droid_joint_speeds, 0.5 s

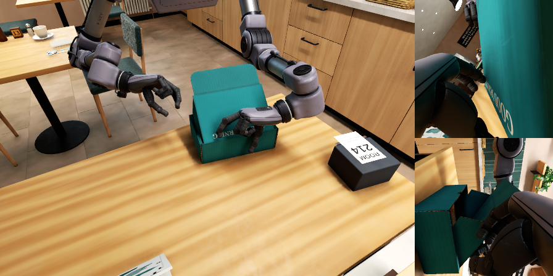R joints -13 35 133 83 -51 -96, 428 -179 140, 75 35 -57, -21 93 30, 27, tips 15 26 124, 22 68 125, 5 68 125, -11 40 66, -27 38 59. L joints 43 -8 55 65 -98 -105, 578 -27 81, 11 -59 -80, 44 75 -49, 91, tips 15 6 124, 26 -103 125, 5 -99 126, -11 -40 66, -27 -38 59. Torso joints 438. Base. Camera 1068 -271 567, -72 23 -66, 34 94 -4

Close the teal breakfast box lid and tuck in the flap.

[0.23, 0.27, -0.22, 0.73, -0.30, 0.44, 0.65, 0.000, -0.003, 0.000, 0.001, 0.003, 0.000, 0.000, 0.002, 0.000, 0.000, 0.000, 0.000, 0.000, 0.000, 0.000, -0.01, 0.00, -0.02, 0.00, 0.00, -0.03, 0.19, 0.000, 0.000, 0.000, -0.001, 0.009, 0.001, 0.000, 0.000, 0.000, 0.000, 0.000, 0.000, 0.000, 0.000, 0.000, -0.001, 0.000, 0.000, 0.000]
